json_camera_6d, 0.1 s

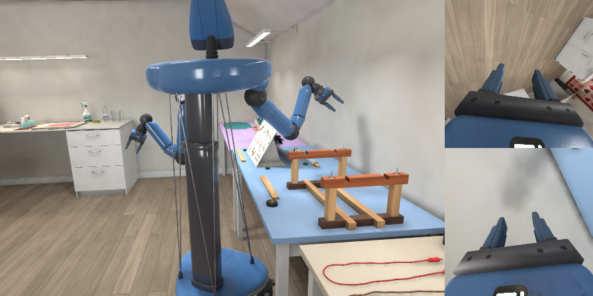R 685 -252 1686, 78 62 -2, -51 66 55, 54. L -571 8 1798, -48 81 32, -87 -41 -26, 60. Base. Camera 1371, -3 -97 -23
{"right": {"position": [0.685, -0.252, 1.686], "rotation": [-0.359, 0.423, -0.832, -0.512, 0.656, 0.555], "gripper": 0.054}, "left": {"position": [-0.571, 0.008, 1.798], "rotation": [0.076, 0.408, -0.910, -0.873, -0.414, -0.259], "gripper": 0.060}, "base": [0.000, 0.000, 0.000]}

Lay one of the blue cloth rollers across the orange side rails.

{"right": {"position": [0.687, -0.245, 1.696], "rotation": [-0.349, 0.410, -0.843, -0.539, 0.647, 0.539], "gripper": 0.054}, "left": {"position": [-0.570, 0.009, 1.798], "rotation": [0.076, 0.408, -0.910, -0.873, -0.414, -0.258], "gripper": 0.060}, "base": [0.000, 0.000, 0.000]}
